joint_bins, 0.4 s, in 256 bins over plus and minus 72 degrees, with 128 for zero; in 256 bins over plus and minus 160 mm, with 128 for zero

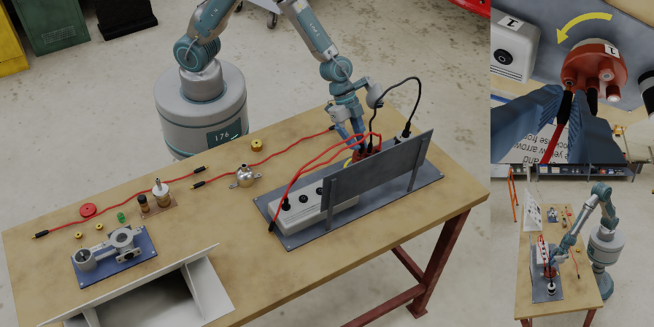R joints -27 29 113 -59 15 82, 603 233 137, 54 3 -84, -1 100 3, 12. Torso joints 195. Base. Camera 1316 -593 1212, -59 34 -73, 55 83 -6

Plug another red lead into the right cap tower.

128 130 128 121 127 136 0 128 128 128 128
